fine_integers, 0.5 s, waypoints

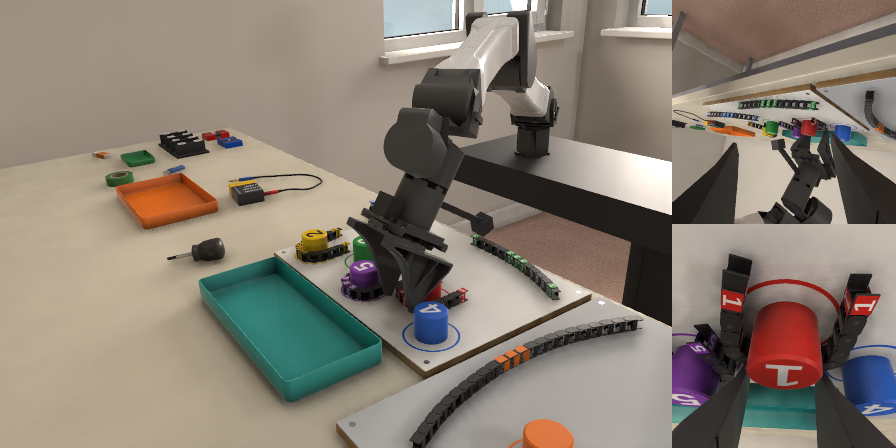R 594 -39 18, 53 -1 -85, 4 100 1, 52. L 265 148 107, 53 -61 -59, 60 76 -25, 75. Camera 982 477 392, -46 -80 -39, -85 52 -6
59386,-3901,1787,543,25850,18,5166,26489,14835,10657,6068,21980,-6393,7500

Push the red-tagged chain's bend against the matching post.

57561,-4082,1865,558,26247,-50,5166,26483,14822,10663,6073,21978,-6396,7500
